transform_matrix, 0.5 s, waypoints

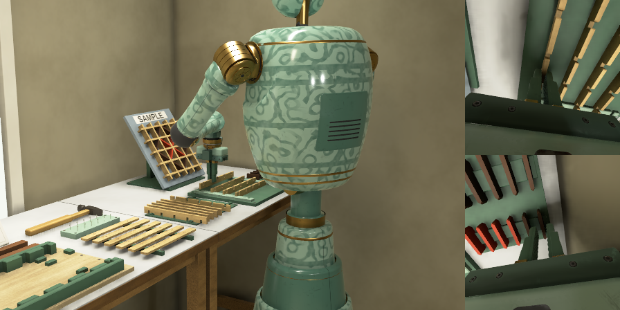R 484 -292 46, 4 -8 -100, 47 -88 9, 16. L 444 91 43, 0 1 -100, -88 -47 0, 6. Base. Camera -1448 1176 569, 83 -52 -20, -53 -85 0
right matrix: 0.879 0.475 0.045 0.484 0.477 -0.875 -0.081 -0.292 0.001 0.093 -0.996 0.046; gripper: 0.016
left matrix: 0.473 -0.881 -0.004 0.444 -0.881 -0.473 0.010 0.091 -0.011 -0.001 -1.000 0.043; gripper: 0.006
base: 0.000 0.000 0.000

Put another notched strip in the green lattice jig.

left matrix: 0.472 -0.881 -0.011 0.445 -0.881 -0.473 0.021 0.090 -0.024 -0.001 -1.000 0.033; gripper: 0.000
